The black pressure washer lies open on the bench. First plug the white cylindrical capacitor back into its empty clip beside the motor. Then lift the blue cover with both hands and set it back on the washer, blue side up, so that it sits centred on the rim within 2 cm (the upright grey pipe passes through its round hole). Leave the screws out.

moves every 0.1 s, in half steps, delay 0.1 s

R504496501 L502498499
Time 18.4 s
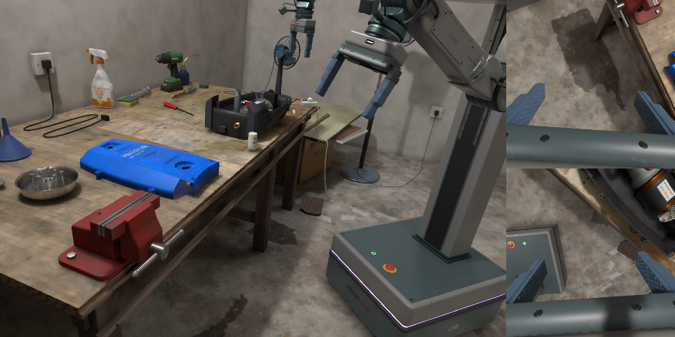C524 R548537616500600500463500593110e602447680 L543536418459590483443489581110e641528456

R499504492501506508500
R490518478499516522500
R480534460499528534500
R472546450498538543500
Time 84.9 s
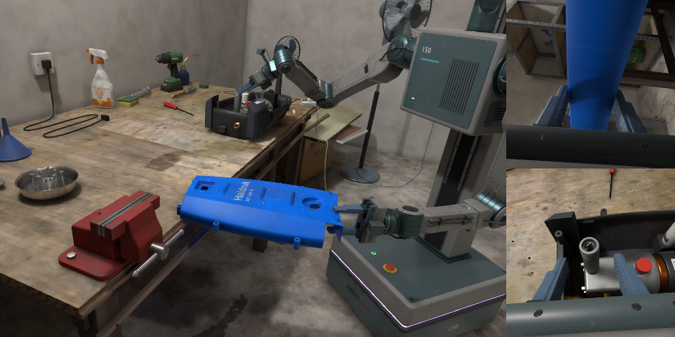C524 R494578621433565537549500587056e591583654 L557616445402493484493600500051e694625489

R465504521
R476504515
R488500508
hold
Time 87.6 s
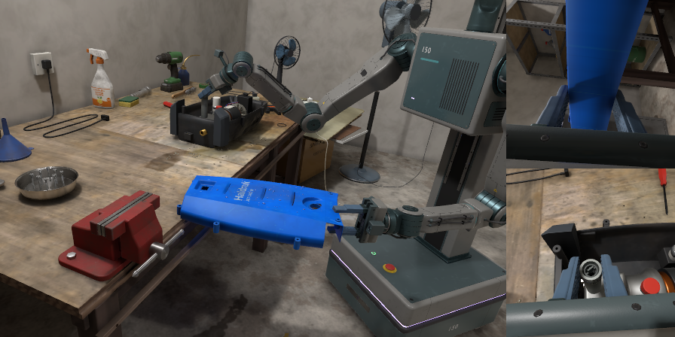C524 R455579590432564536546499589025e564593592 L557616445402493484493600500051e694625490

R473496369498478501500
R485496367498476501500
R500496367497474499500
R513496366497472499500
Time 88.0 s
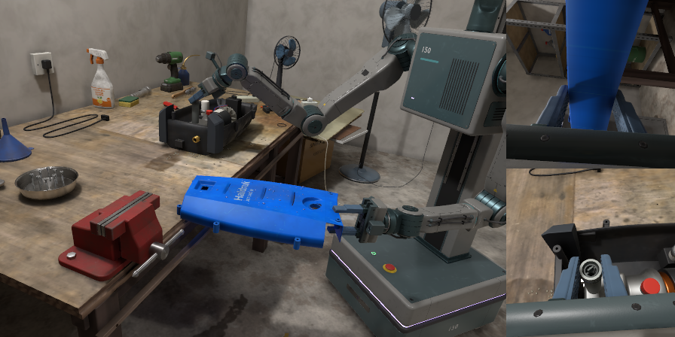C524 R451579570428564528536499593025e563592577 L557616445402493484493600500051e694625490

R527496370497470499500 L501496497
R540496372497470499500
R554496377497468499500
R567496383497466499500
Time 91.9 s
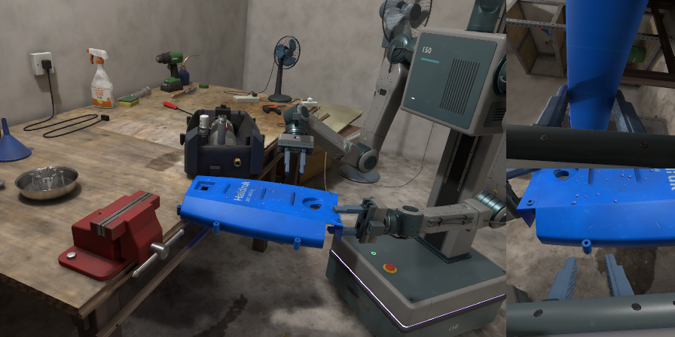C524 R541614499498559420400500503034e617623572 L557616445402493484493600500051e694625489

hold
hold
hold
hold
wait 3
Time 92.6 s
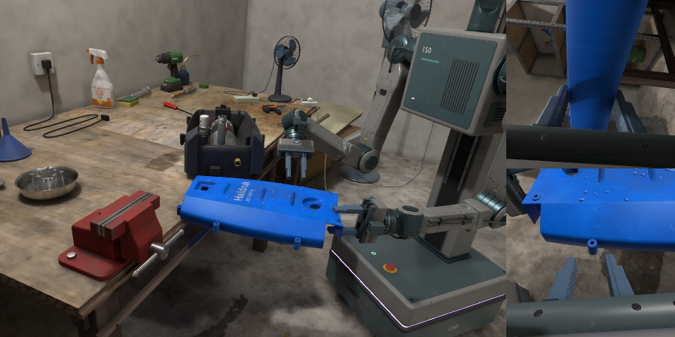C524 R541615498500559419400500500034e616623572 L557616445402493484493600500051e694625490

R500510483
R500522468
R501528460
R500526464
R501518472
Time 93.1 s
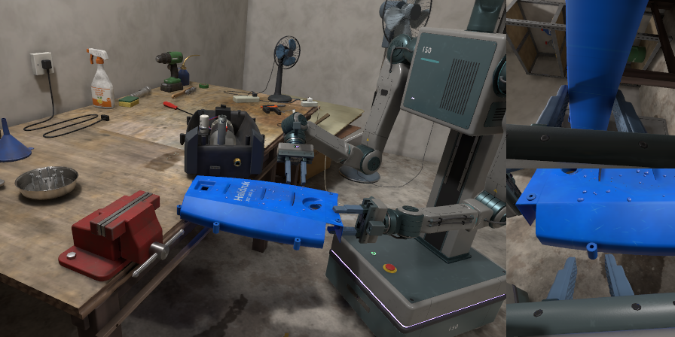C524 R541618493500559419400500500034e619623566 L557616445402493484493600500051e694625489

R502512480
R500506489
hold
hold
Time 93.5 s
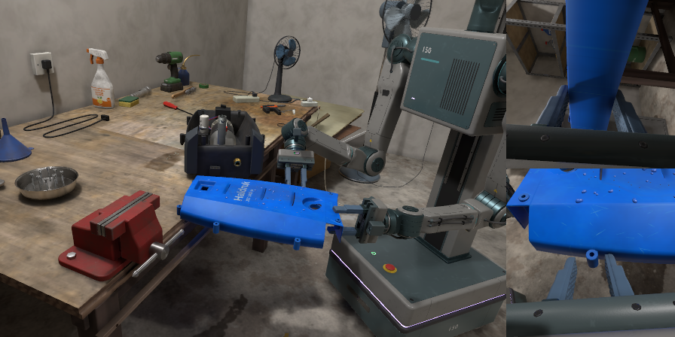C524 R541621490500559419400500500034e619622564 L557616445402493484493600500051e694625489

R502496499500500500466
hold
hold
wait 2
R503498501
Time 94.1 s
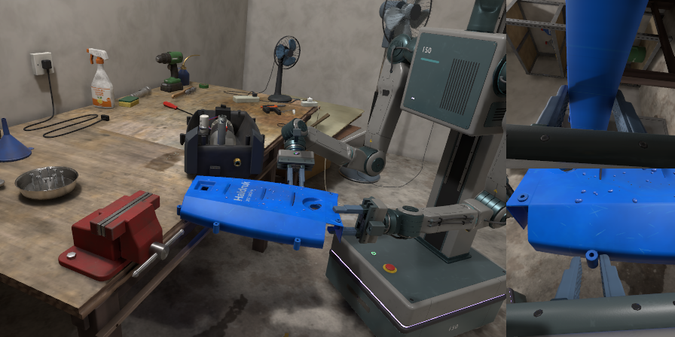C524 R541621490500559419400500501014e620622563 L557616445402493484493600500051e694625489

hold
hold
R502484499 L502482499498498501500
R501466497500498500500 L504464499
R501440497498496501500 L506436498496496501500
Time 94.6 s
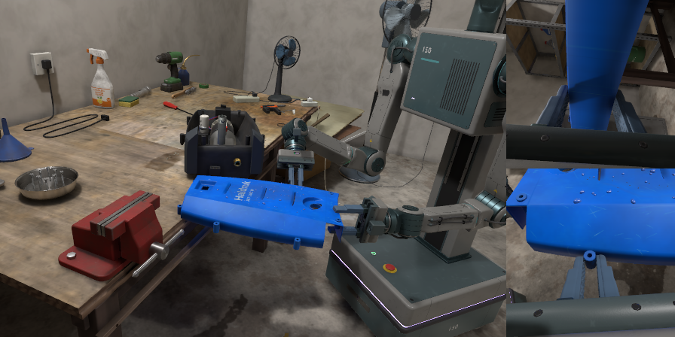C524 R541619490500559419400501501014e619622563 L557615445402495483495600500051e694625490

R503418497498494501500 L508412499494496502500
R505394496496494501500 L508390499494496502500
R508378497 L508378499495498504500
R511370500498500505500 L506372500496502506500
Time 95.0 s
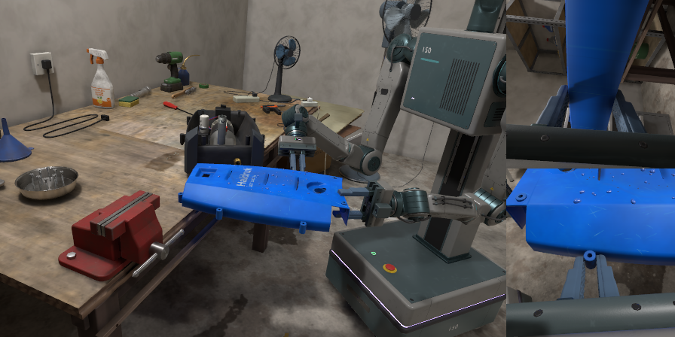C524 R541604489502559419400501498014e612619559 L559599445402495481495600500051e692624493

R513368506500506506500 L501372502498508507500
R510368516503514509500 L483380506500516511500
R502372523506522511500 L463388511503524514500
R487386530507530513500 L436404516505532515500
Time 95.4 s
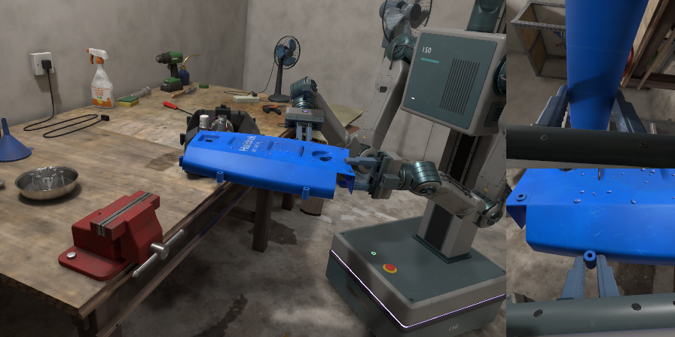C524 R542582491493560421400497507014e605615551 L556579445401491489491600502051e682626487

R474402535508536510500 L412420522507536513500
R467424539505540507500 L395436528505540507500
R463444539501540502500 L389450533501542502500
R461464539497542497500 L386460538496542499500
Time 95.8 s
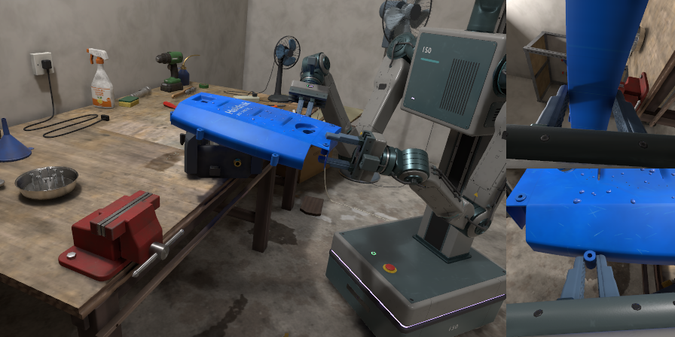C524 R537568498472563427405493530014e599610546 L540567450402488513489599509051e662624473

R461476539494542496500 L386468542492542496500
R459486540492542496500 L387474548490542497500
R459492540490540497500 L389478554489540498500
R460494542491540499500 L391482559489540500500
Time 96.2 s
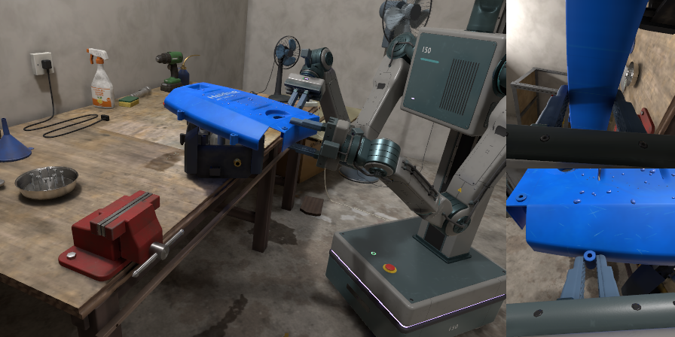C524 R529566504456561434416498554014e597610548 L520563457408492539494600507051e640616465

R461494545491540499500 L394484567490540501500
R465494550494540500500 L399486576492540503500
R469494557496540501500 L407490586494538502500
R476494564499538503500 L417492595497536503500
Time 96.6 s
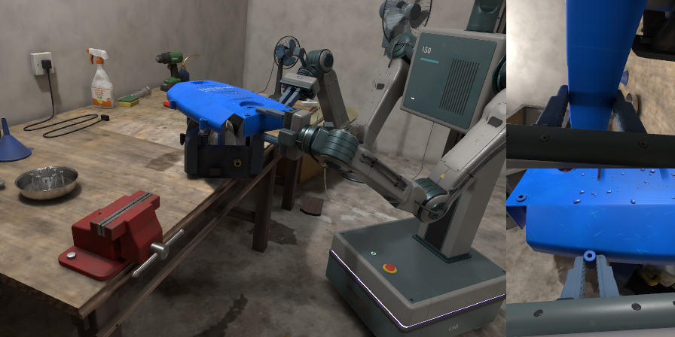C524 R523565513442560445432501573014e598611552 L501561470421495561497600504051e621604464

R480494571501536502500 L424494603499534503500
R482496576501534502500 L432498609499534504500
R485500579501532502500 L438500613499532504500
R486502581501532502500 L445502615499530504500
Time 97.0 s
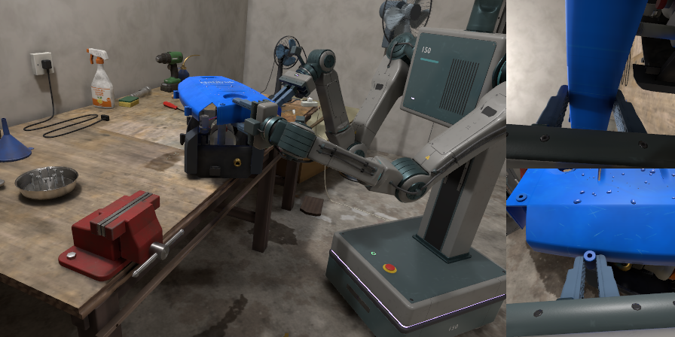C524 R519566525431560459450501587014e597613558 L489561488437495577498600505051e607592469

R487502579501530504500 L451502615501528504500
R489500572503526503500 L458502604501524504500
R491500560503522503500 L466500586501520504500
R492500545501516502500 L476500564499514504500
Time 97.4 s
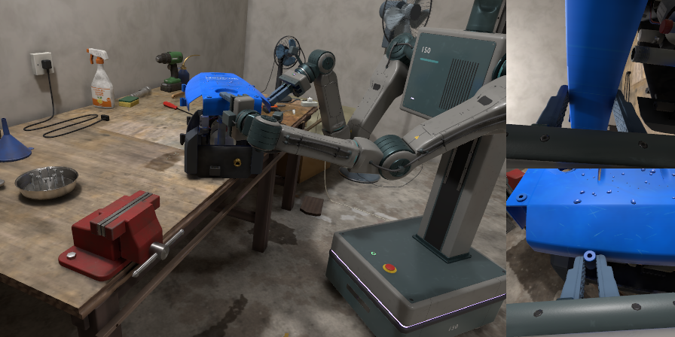C524 R517567538425559472466501594014e595615568 L480562507451494587498600506051e596578472

R496500531501510502500 L484498546499510504500
R498498518501506502500 L492498526
L500496511
R503494501
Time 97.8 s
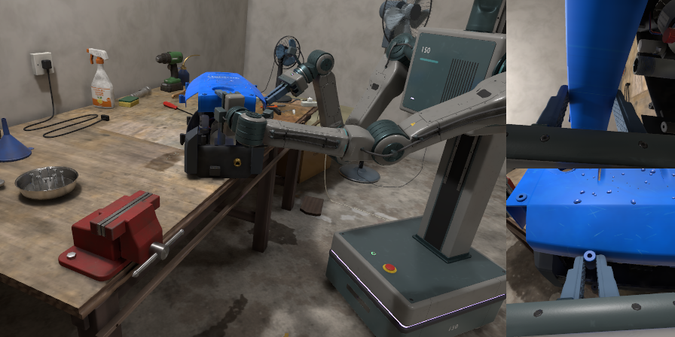C524 R516567542423559476471501596014e594615573 L478563513455494589498600506051e593571473

hold
hold
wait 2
R504494499
R506494498 L504494499
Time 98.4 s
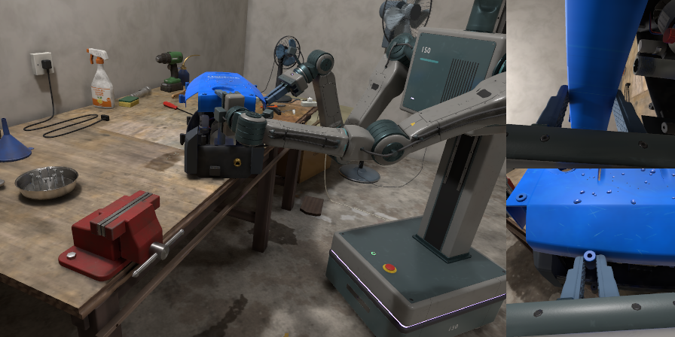C524 R516567542423559476471501596014e594615573 L478563513455494589498600506051e593571473

R506494498503500503500
hold
R504494499 L504494499
hold
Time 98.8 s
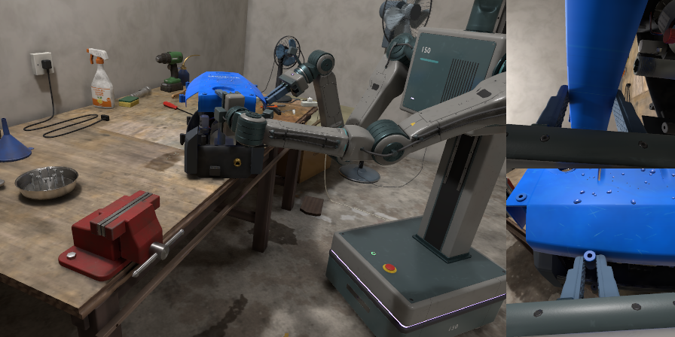C524 R516567542423559476471500596014e595615572 L478563513455494589498600506051e593571473

hold
R504498499 L504500499
R504512499e498518501 L504512499e500516500
R504530499e499536503 L504532501e500534500
R502548499e501550504 L503548501e499548498
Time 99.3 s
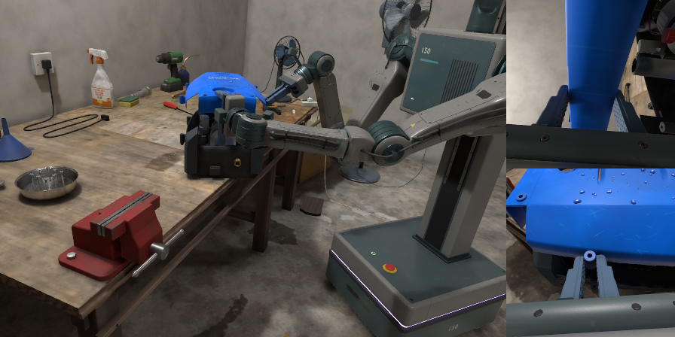C524 R516570542423559476471500596014e595618572 L478565513455494589498600506051e593574473

R502552499e503554503 L501552502e497550499
R502546499e498552501 L503546501e497550499
R504532499e492542496 L504532501e498542501
hold
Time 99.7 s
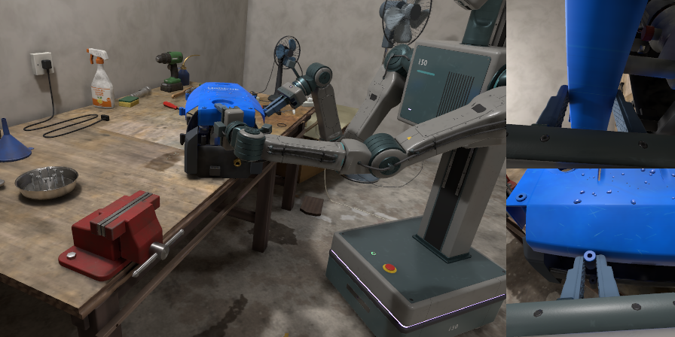C524 R516579542423559476471500596014e595627572 L478575513455494589498600506051e593583473

hold
hold
hold
hold
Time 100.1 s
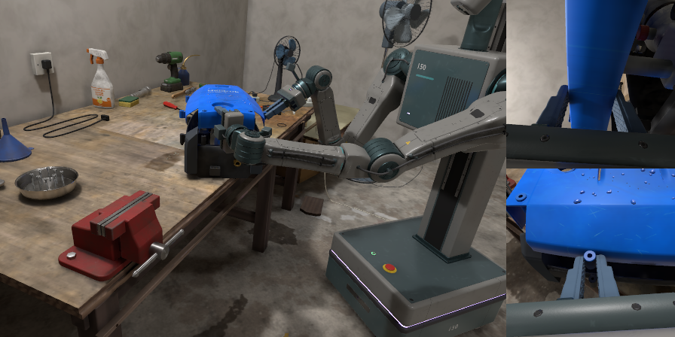C524 R516580542423559476471500596014e595628572 L478575513455494589498600506051e593584473

R501502497501500502500 L502502499
R501508497 L500506500
R501512497 L500510500499500504500
R501512497 L500512500
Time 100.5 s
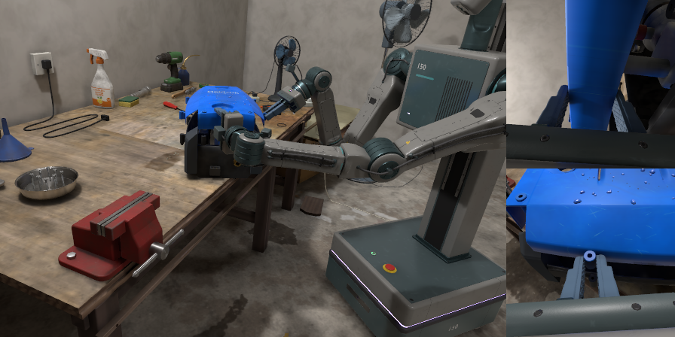C524 R516581542422559477471500596014e596629572 L478577513456494589498600506051e593583473

R504512499 L502512499
R504512499501498502500 L504512499
R504512499 L504512501
R503512501 L504512501
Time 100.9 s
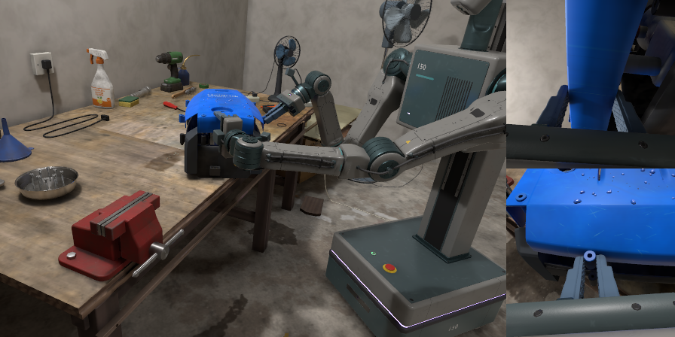C524 R516584542422558477471500596014e599630573 L478579513456494589497600506051e592583473

L503512501
R502502499
hold
hold
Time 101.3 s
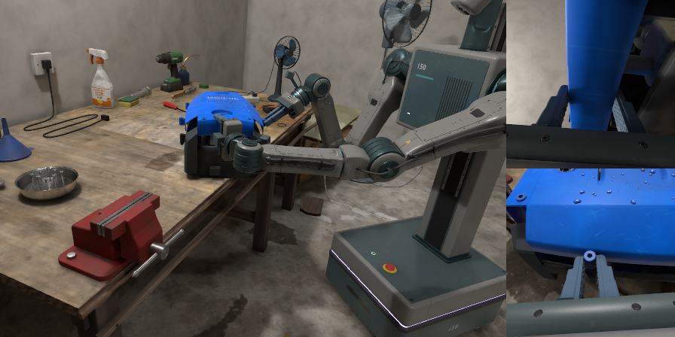C524 R516586542422559476471501596014e601631574 L478581513456494589498600505051e592583472

hold
R504498499 L504498501
R503502501 L503504501
R503506501 L503508501
R503506501 L503508501
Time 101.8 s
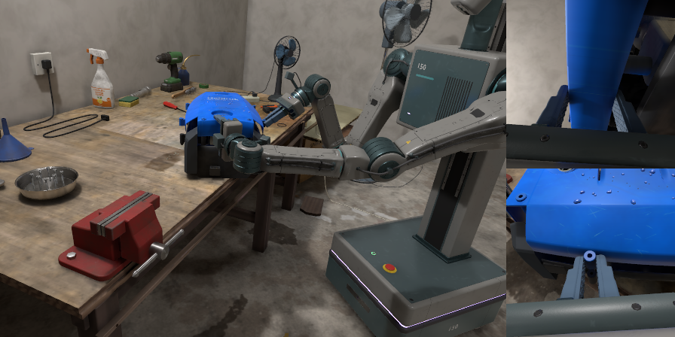C524 R516587542422559476471500596014e601631575 L478582513456494589498600506051e592583472

R504508499 L504508501
R504506499 L504508499
R504504499
hold
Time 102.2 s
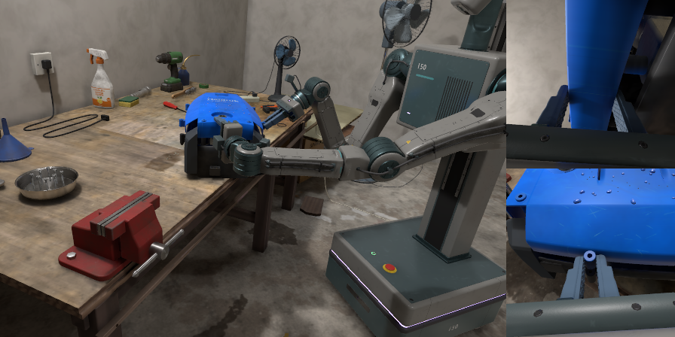C524 R515589542422558477471500596014e604632575 L478583513456493589495600506051e592583472

hold
L502504499
hold
hold
R506490498500500500500 L503496501501500497500
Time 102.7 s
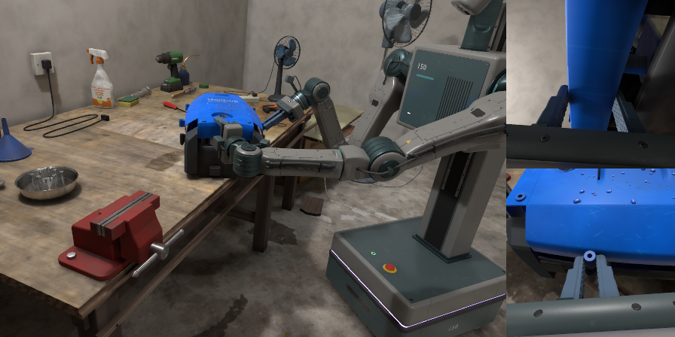C524 R515589542422558477471500596014e604632575 L477583513456493589495600506051e592583472

R506484498 L503492501
L503492501501502497500
R504488499501500502500
R504496501 L503500501500500500500
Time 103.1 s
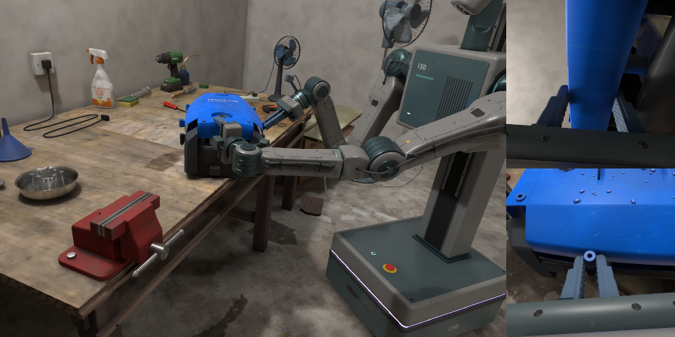C524 R516588542422559477472501596014e603632574 L477583513456493590497600506051e592582472

R504502499 L504504501
R504504499
hold
R502496499
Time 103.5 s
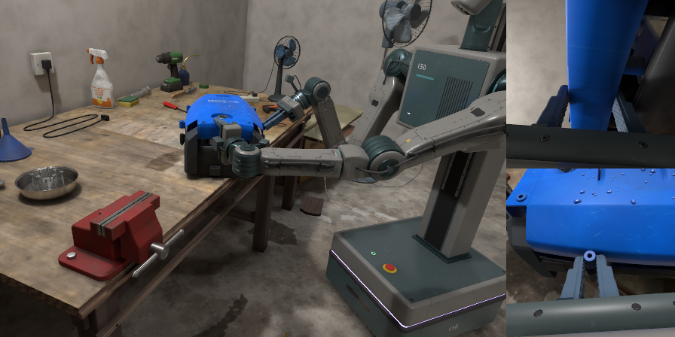C524 R516589542422559477472501596014e604632574 L477584513457494590498600506051e592582472

L503496501
hold
hold
R504500499 L504498501499500503500
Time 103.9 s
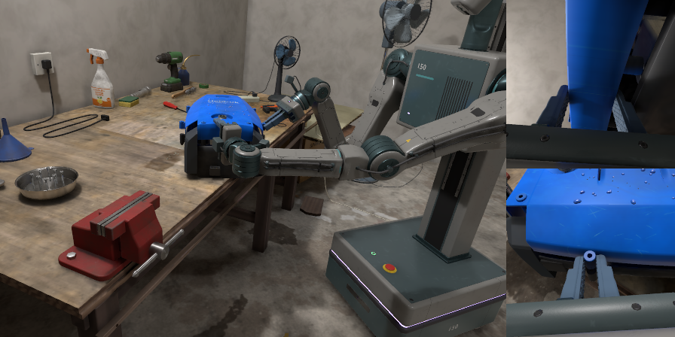C524 R516589542422559477472501596014e604632574 L477585513456494590498600506051e592582472

R504504499497500503500 L504500499497498503500
R503506497 L504502499495498504500
R504504499496498501500 L504502499497498503510
R504500499 L502500499499500503509
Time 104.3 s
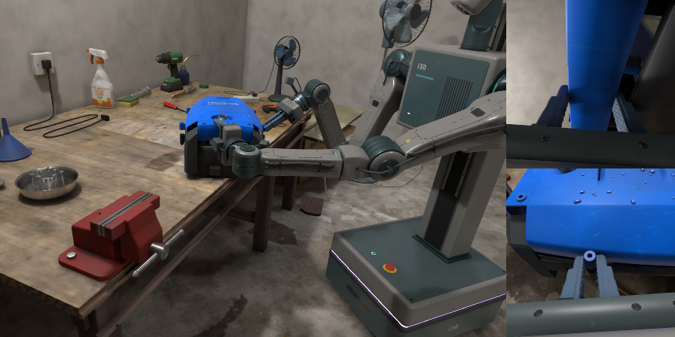C524 R516591542422558476473503596014e606633575 L478585513456496590498600503051e592582472

hold
hold
R502498499
hold
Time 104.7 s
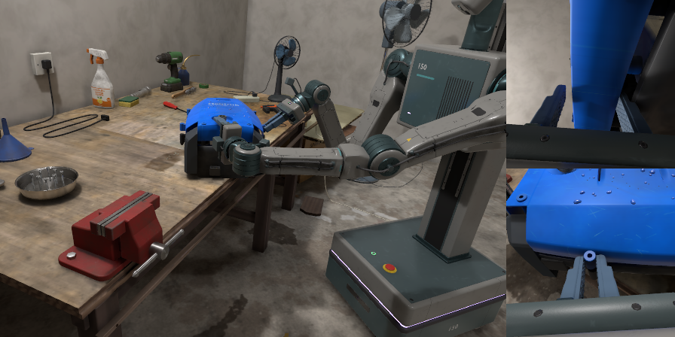C524 R516591542422557475472503596014e606633576 L478585513457496590497600503059e591581472

L502504499
L502502499
L503500497
L508500487
L514500474
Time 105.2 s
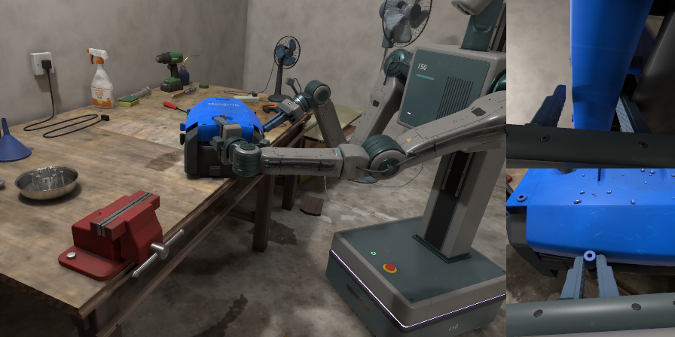C524 R516591542422557475472503596014e606633576 L478584513457496590497600503060e592582472

L522502459
L529502443
R501500497503500501500 L538492432
R501506497 L543486417
